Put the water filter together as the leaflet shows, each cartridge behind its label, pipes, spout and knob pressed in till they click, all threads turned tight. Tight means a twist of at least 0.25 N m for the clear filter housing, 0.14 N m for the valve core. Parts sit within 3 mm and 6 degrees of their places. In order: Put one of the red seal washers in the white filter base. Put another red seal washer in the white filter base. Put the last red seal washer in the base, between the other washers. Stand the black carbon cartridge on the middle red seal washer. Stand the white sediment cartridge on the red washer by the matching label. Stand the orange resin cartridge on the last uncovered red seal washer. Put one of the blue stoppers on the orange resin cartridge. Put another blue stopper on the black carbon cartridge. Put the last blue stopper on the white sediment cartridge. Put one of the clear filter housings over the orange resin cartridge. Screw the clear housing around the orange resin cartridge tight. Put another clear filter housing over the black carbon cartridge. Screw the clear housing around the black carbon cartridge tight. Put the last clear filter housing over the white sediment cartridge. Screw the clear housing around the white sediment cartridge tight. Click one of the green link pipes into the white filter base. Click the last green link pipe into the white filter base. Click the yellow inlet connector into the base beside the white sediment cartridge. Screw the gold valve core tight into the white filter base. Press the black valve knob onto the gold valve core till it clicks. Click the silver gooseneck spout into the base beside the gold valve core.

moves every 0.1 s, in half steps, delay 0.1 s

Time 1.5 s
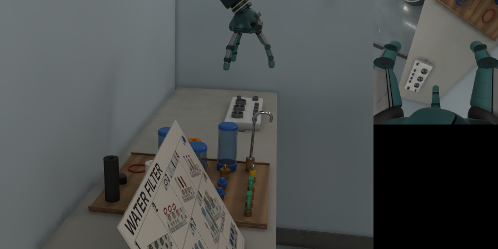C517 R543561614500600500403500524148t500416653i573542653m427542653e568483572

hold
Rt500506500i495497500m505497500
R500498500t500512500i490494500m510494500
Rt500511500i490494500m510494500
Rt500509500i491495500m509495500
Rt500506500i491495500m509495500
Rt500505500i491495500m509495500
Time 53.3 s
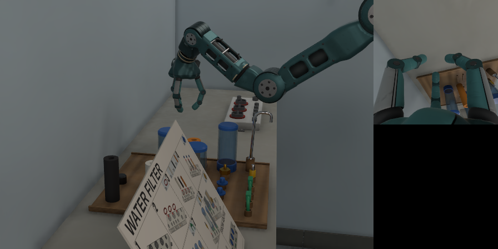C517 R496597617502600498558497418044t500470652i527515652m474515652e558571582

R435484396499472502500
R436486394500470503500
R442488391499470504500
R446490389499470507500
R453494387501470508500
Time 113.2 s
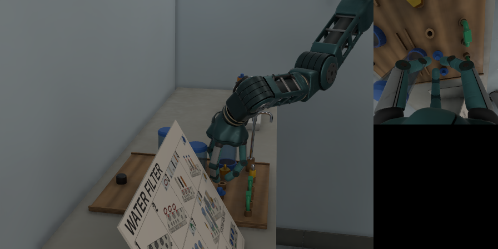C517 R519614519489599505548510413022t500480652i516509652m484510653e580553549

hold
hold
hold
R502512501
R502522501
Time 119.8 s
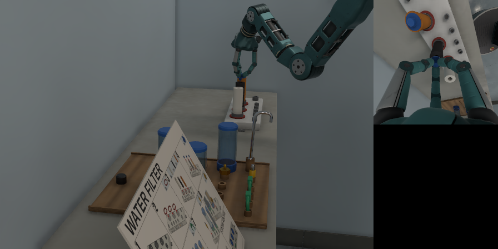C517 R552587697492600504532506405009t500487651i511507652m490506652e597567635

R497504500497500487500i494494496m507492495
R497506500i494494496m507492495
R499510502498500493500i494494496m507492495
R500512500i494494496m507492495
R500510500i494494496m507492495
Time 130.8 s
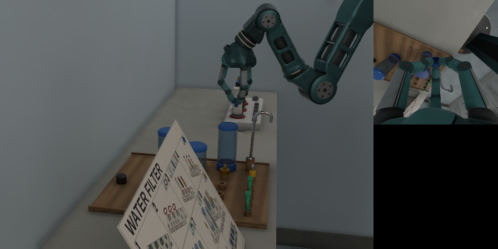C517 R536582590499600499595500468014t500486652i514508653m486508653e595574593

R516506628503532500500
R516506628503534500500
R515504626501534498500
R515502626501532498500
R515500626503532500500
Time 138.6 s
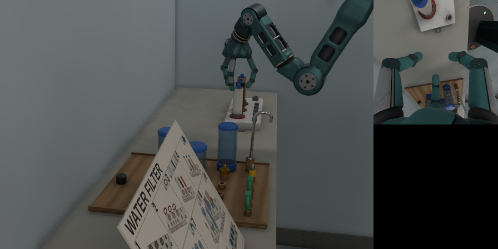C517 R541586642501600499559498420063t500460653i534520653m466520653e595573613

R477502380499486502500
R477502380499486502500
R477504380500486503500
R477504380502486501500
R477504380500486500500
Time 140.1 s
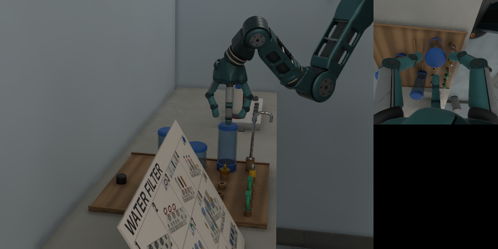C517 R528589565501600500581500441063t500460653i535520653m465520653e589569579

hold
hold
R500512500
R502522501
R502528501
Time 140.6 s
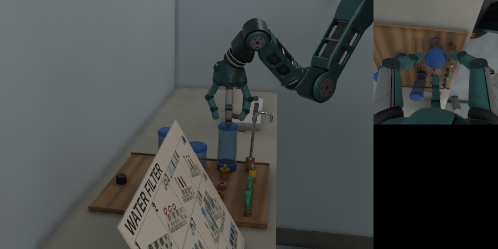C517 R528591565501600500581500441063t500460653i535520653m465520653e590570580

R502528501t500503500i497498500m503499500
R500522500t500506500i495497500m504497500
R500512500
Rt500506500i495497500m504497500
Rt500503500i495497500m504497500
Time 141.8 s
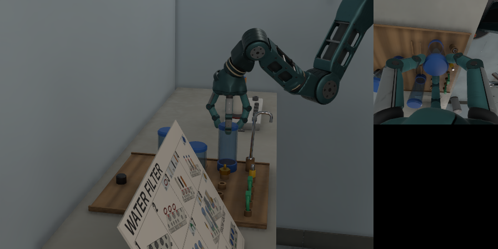C517 R528596565501600500581500441048t500468652i528516652m471517652e593571581

R500468534500504503500
R502466564500508503500
R503466593502512501500
R505468613502514501500
R505470623503514503500
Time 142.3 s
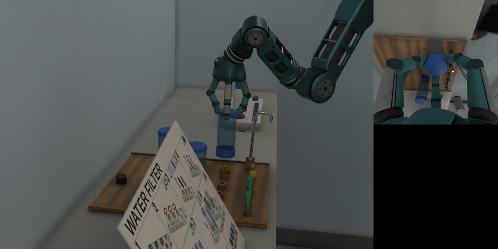C517 R528588578499600500578501437048t500468652i528516652m471517652e591571585

R505472626503514503500
R505470626503514503500
R505468626503514503500
R504466628503516505500
R503466625502516504500
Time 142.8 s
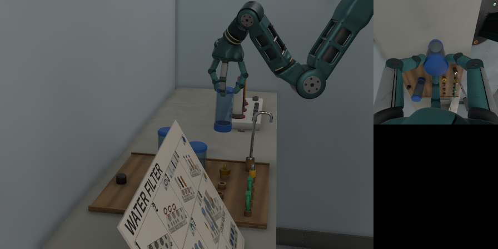C517 R529580611497600502569504427048t500468652i528516652m471517652e588571598

R505464623502516504500
R506462624502516504500
R509460624500516503500
R510458623502516501500
R513458622502516501500
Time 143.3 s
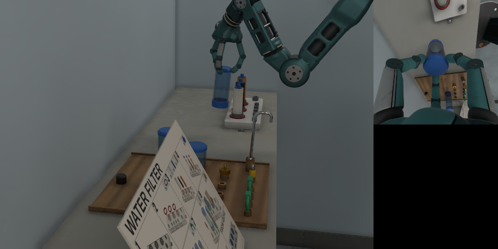C517 R531570645493600503557506418048t500468652i528516652m471517652e582566615

R519458622499516502500
R527458621497518500500
R531460619498518499500
R540464618498518499500
R547468616497518497500
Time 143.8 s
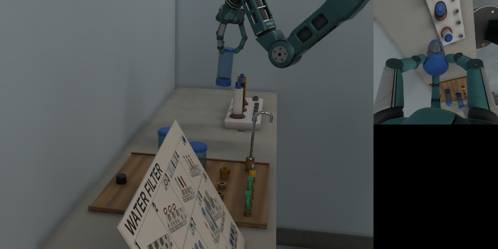C517 R536559678494600502543504410048t500468652i528516652m471517652e579555636

R552476616498516496500
R555482613499516494500
R554490604499514494500
R549498592498512496500
R538508567500510497500
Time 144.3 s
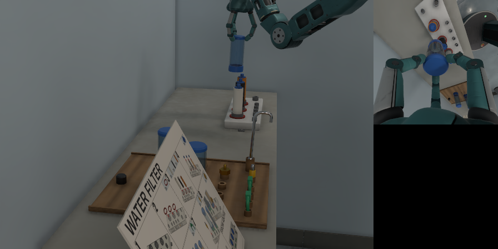C517 R550554708498600500529500404048t500468652i528516652m471517652e584544655

R526514544501506498500
R512514520501504498500
R503510505
hold
hold
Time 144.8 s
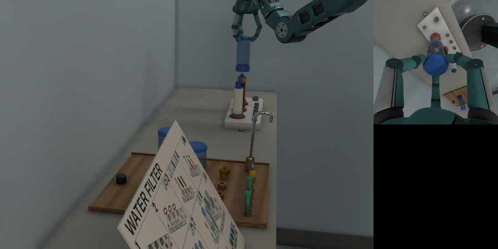C517 R556557719500600499524499403048t500468652i528516652m471517652e588541660

hold
R500508500502500501500
R500520500
R500538500
R500554500
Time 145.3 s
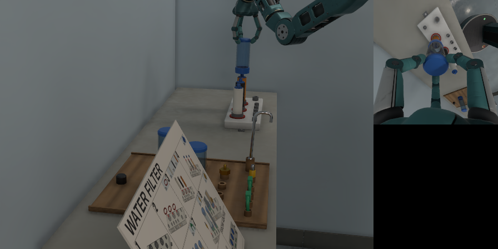C517 R556559719500600500524500403048t500468652i528516652m471517652e589543659

R500568500
R500574500t500526489i468482482m532480482
R500572500
R500564500
R500550500
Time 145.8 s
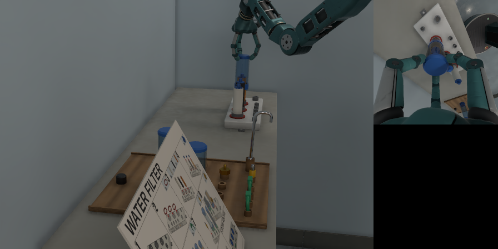C517 R556577719500600500524500403048t500468652i528516652m471517652e592551654

R500536500
R500520500
R501510498
hold
R500500500
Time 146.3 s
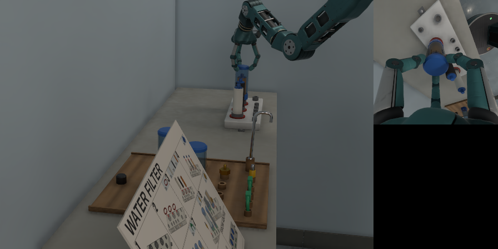C517 R556585719500600500524500403048t500468652i528516652m471517652e594554652

hold
Ri468483482m532480482
Ri468483482m532480482
R500502500m532480482
R501506498i468483483m532480482
R501510498i468483483m532480482
R500510500i468483483m532480482
R500508500i468483483m532480482
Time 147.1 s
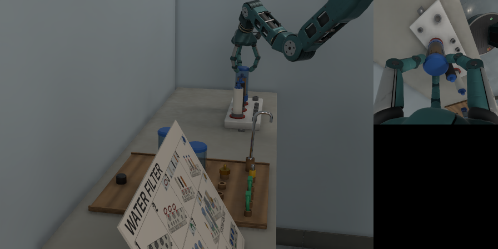C517 R556587719500600500524500403048t500468652i528516652m471517652e594555651

Ri468483482m532480482
R500502500500512500500i468483483m532480482
R500502500500528500500i468483483m532480482
R500502500500546500500i468483483m532480482
R500502500500560500500i468483483m532480482
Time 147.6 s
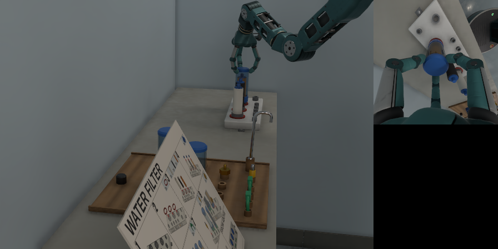C517 R557588719499600500515500401048t500468652i528516652m471517652e593555651

R500502500500570500500i468483483m532480482
R500504500500576500500i468483483m532480482
R500502500500578500500i468483483m532480482
R500502500500580500500i468483483m532480482
R500502500498578499500i468483483m532480482
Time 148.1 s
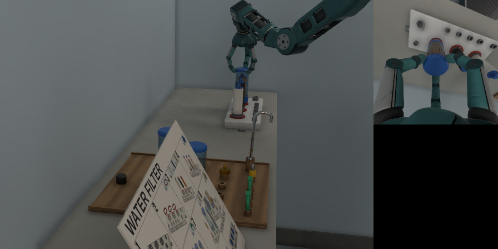C517 R557588719499600501453500412048t500468652i528516652m471517652e587549653

R500502500500574500500i468483483m532479482
R500502500500564500500i468483483m532479482
R500502500500550500500i468483483m532479482
R500502500500532500500i468483483m532479482
R500502500500516500500i468483483m532479482
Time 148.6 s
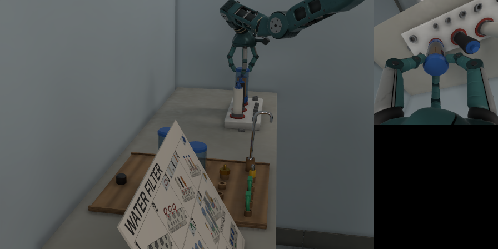C517 R557588719500600501410500456048t500468652i528516652m471517652e581536659

Ri468483483m532479482
Ri468483483m532479482
Ri468483483m532479482
Ri468483483m532479482
R500502500500500500500t500520493i475487489m525484488
R499500502500506500500t500507498i491495497m509494497
R499498502t500499500i500500501m500500501
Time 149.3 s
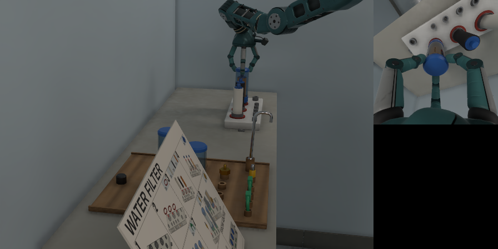C517 R557588719500600501407500463049t500468652i528516652m471517652e581534660

R499498502499484502500t500499500i501500500m499501500
R497498500500456500500t500499500i501501500m499501500
R497500500500426500500t500499499i501501499m498501499
R497500500500402500500t500498499i501501499
R500500500500390500500
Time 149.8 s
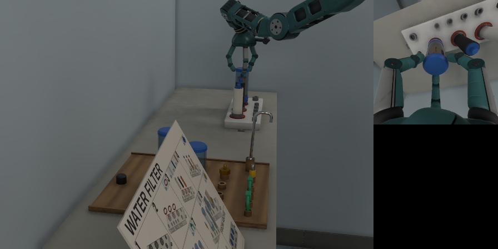C517 R556587719500600500421500439055t500464652i530518652m469518652e583540657

R503500500500388500500t500499500
R503500500500388500500
R502500501502396501500t500501501i499499501m501499501
R502500501503428500500t500503501i497498501m503498501
R503500500501470498500t500504501
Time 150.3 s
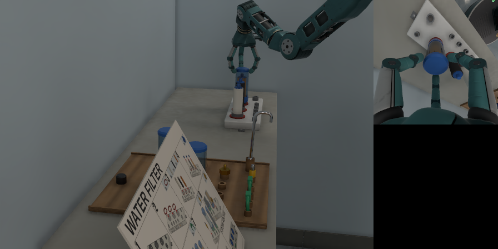C517 R556587719500600500509500400057t500463652i532518652m467519652e592554651

R500500500500510500500t500501500i498499500m502499500
R498502499499544502500t500505499i493496498m506496498
R498502499499576502500t500509497i488493496m512493496
R498502499500600500500t500510496i486492495m513493495
R498500499498610499500
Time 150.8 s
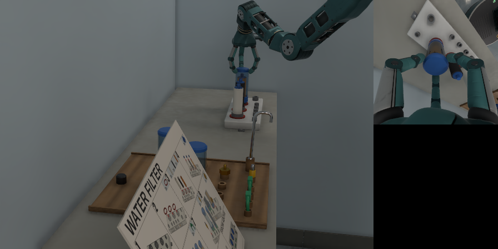C517 R556588719499600500492500400051t500466653i529517652m471517652e591553651

R498500499498612499500i488493495
R497500500500612500500
R498498499501606498500t500507498i491495497m509495497
R500498500501574498500t500502499i497498499m503498499
R500498500500532497500t500499500i500500501m499500500
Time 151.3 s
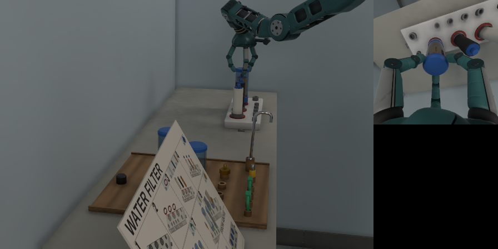C517 R556588719499600500412500453050t500466652i529517652m471517652e582536658

R500498500498490499500t500499500i501501500m499501500
R500498500500456500500t500498500i501501500m498501500
R500500500500424500500
R501500498500400500500i501500500
R501500498500390500500
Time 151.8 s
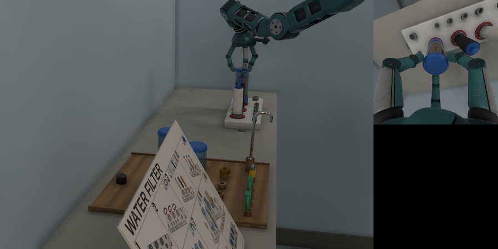C517 R556588719500600500421500439056t500463652i531518652m469518652e583540657

R501500498500390500500t500501500
R501500498500390500500t500500501i501501500m499501500
R502500501500396500500t500501501i498499500m501499501
R502502501500428500500t500504501i497498500m503498501
R502502501502470501500t500502499i496498499m503498499
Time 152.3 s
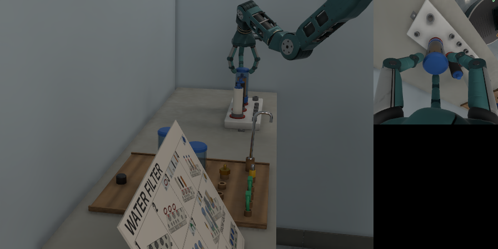C517 R556587719500600500509500400057t500463652i532518652m468518652e592554651

R500502500502512501500t500506498i491495497m508496497
R500500500500544500500t500509496i487492495m512493495
R498500499498574499500i487492496m512493496
R498500499498598499500
R500498500500610500500t500508498
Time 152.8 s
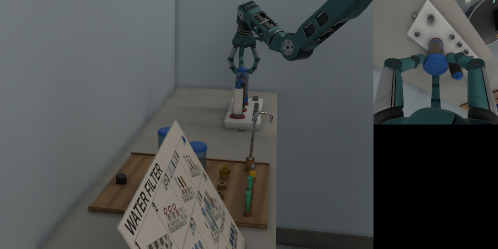C517 R556588719500600500492500400050t500466651i529517652m471517652e591553651

R498498499500612500500
R498498499501614498500
R500498500501606498500t500506498i491495497m509495497
R500498500501572498500t500502499i497498499m503498499
R500498500500530500500t500499500i501500500m499500500
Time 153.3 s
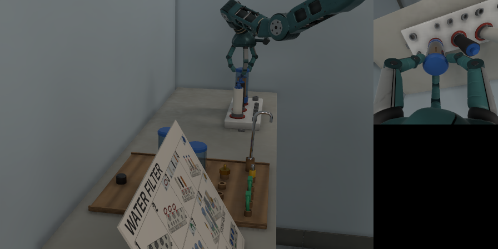C517 R556588719500600500412500453050t500466651i529517652m471517652e581536658

R500498500500490500500t500499500i501501500m499501500
R500498500500456500500t500498500i501501500m498501500
R498500499500424500500t500499500
R498500499500400500500
R501500498500390500500
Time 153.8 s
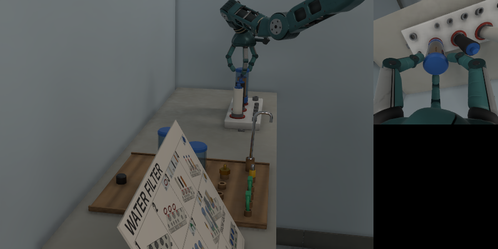C517 R556588719500600500421500439056t500464652i531518652m469518652e583540657

R503500500500390500500
R503500500500390500500
R502500501500396500500t500499501i498499501m501499501
R502502501502428501500i497498501m503498501
R502502501502470501500t500501500i498499500m501499500
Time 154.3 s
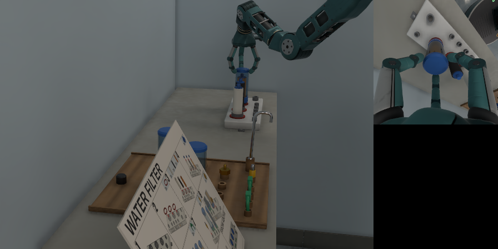C517 R556588719500600500509500400056t500463652i531518652m468518652e592554651

R500500500500512500500t500506499i493496498m506497498
R500502500498544499500t500510497i488493495m511494496
R498502499498576499500t500510497i487492494m513493495
R498500499500598500500m512493496
R497500500500608500500t500508498i488493496
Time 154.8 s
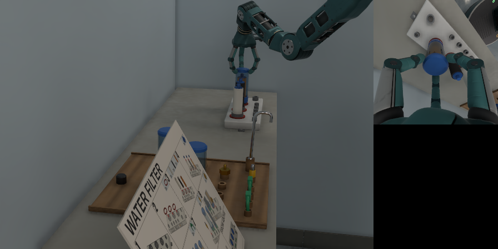C517 R556588719500600500492500400050t500466652i529516652m471517652e591553651

R497498500500612500500
R497498500500612500500
R499498502500606497500t500506498i491495497m508495497
R500498500500572497500t500502499i497498499m503498499
R500498500500532500500t500499500i501500500m499500500
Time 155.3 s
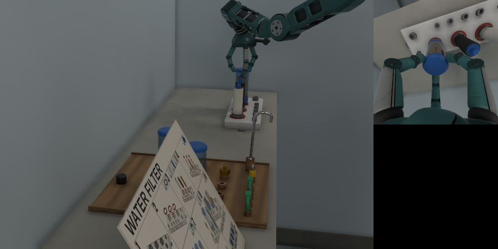C517 R556588719500600500412500452050t500466652i529517652m471517652e581536659

R500498500500490500500t500499500m499501500
R500498500500458500500t500498500i501501500m498501500
R500500497500426500500
R501500498500402500500
R501500498498390499500t500501500
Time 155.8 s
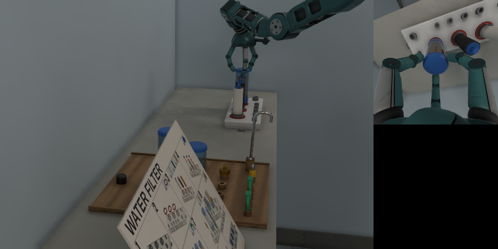C517 R556588719500600500421500439056t500463652i531518652m469518652e583540657

R503500500500388500500
R503502500500388500500t500501500i501501500
R502502501500396500500t500501501m501499501
R500500500500430500500t500503501m503498501
R502500501502470501500t500504500
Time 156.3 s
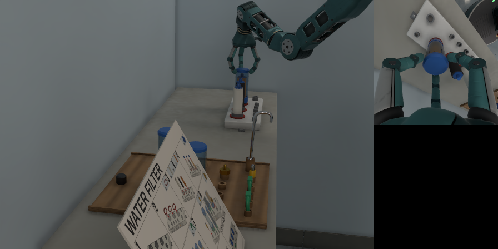C517 R556588719500600500509500400056t500464652i532518652m469518652e592554651

R500500500500510500500i494496499m505497499
R501502498500542500500t500507498i488493497m510494496
R501500498500576500500t500510497i485491495m515492494
R500500500500600500500
R500500500498610499500i488493496m513492495
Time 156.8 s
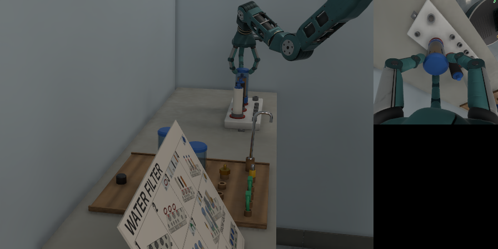C517 R556588719500600500492500400051t500466652i529517652m471517652e591553651

R498500499500612500500
R498500499500612500500
R500498500500604500500
R501498498501566498500
hold
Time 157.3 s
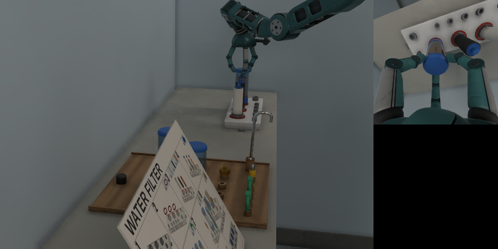C517 R556588719500600500412500453050t500467652i529517652m471517652e581536659

hold
hold
R500498500499506502500t500505499i494496498m507496498
Rt500499500i500500501m501500500
R498498499500486500500i501500500m499500500
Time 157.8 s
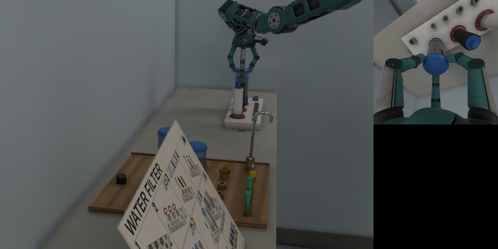C517 R556588719500600500407500464051t500467652i529517652m471517652e580532660

R498500499500456500500t500498500i501501500m499501500
R498500499500424500500t500498500i501501500m498501500
R500500500500400500500i502501500
R501500498500390500500t500499500
R503500500500390500500
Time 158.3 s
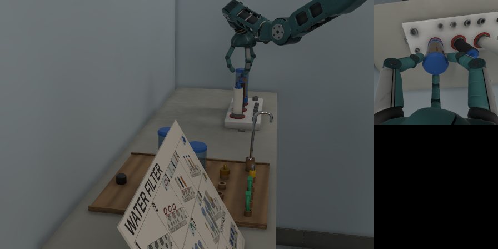C517 R556588719500600500435500424056t500463652i532518652m469518652e584544655

R503500500500390500500m499501500
R502500501502396501500t500503500i498499500m503499500
R502500501502428501500t500502500
R502502501500470500500t500505499i493496498m507496498
R500502500500512500500t500503500i497498500m501500500
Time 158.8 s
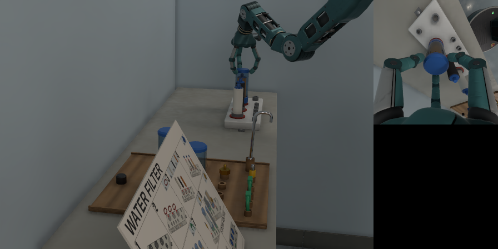C517 R556588719500600500519500402054t500465652i531518652m470518653e594555651

R501500498500544500500t500504499i495497499m505497499
R500500497500576500500t500507498i490494497m510494497
R498502499500598500500t500511496i486492495m515491494
R500500500500608500500m514492495
R500500500498612499500
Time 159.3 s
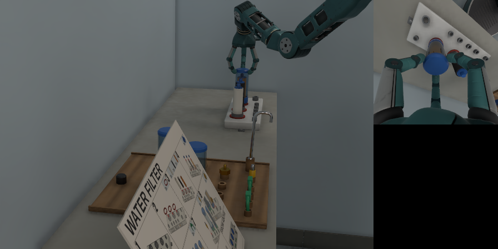C517 R556588719499600500473500404050t500466652i529517652m471516652e589551651

R498500499498612499500
R498498499501606498500t500508498i490495497m510494497
R500498500501572498500t500503499i497498499m503498499
R501498498500530500500t500499500i501500500m499500500
R501498498500488500500t500499500m499501500
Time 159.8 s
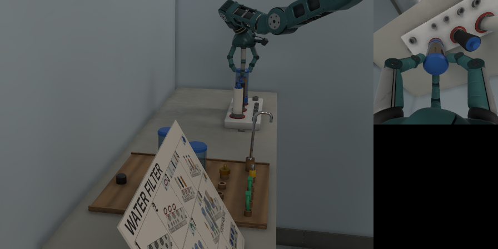C517 R556588719500600500407501463051t500466652i530517652m471517652e580533660

R498500499500456500500t500498500i501501500m499501500
R498500499500424500500t500498500i502501500m499501500
R500500500500402500500
R501500498500392500500
R503500500500388500500m499501500
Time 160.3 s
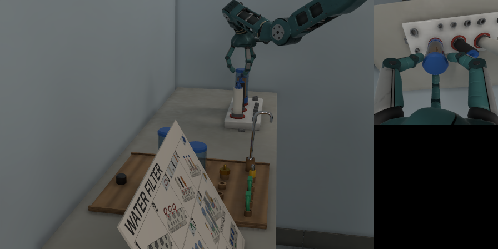C517 R556588719500600500434500424056t500463652i532518652m469518652e584544655

R503500500500388500500m498501500
R502500501500396500500t500502500i498499500m502499500
R502500501502430501500t500504500i496498500m503498500
R502502501502470501500
R500502500500510500500t500501500m503498500
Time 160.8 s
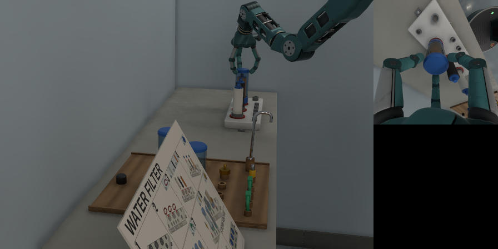C517 R556588719500600500519500402054t500465652i531518652m469518652e594555650

R500502500498544499500t500505499i493496498m508495498
R498502499498576499500t500509497i488493495m513492495
R498502499500598500500i487493495m514492495
R500500500500610500500t500509497i488493496m513493495
R498500499500612500500
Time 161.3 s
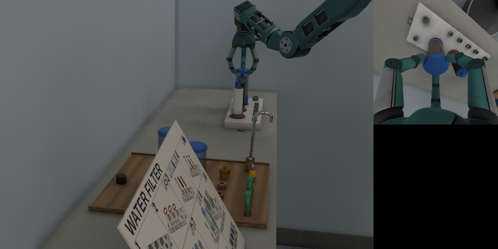C517 R556588719500600500473500404050t500467652i529517652m471517652e589551652

R498500499500612500500
R498500499501604498500t500506498i491495497m509495497
R500498500500572497500t500502499i497498499m503498499
R500498500500532500500t500499500i501500500m499500500
R500498500500490500500t500499500i501501500
